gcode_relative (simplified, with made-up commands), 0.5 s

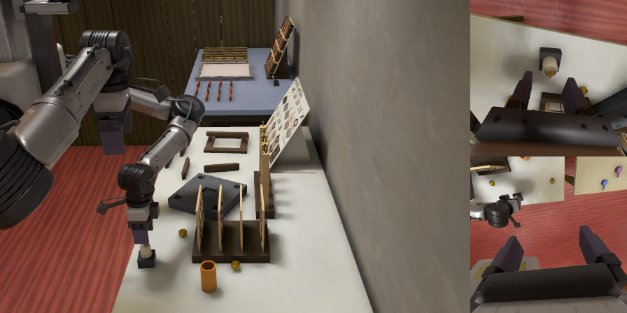R 320 -228 491, 0 0 -100, 9 -100 0, 94. L 289 -32 110, 0 0 -100, 0 100 0, 51. Base. Camera 576 -1031 854, -3 89 -45, 100 2 -2

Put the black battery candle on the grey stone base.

T2 G91 G1 X-0.6 Y0.6 Z-20.4
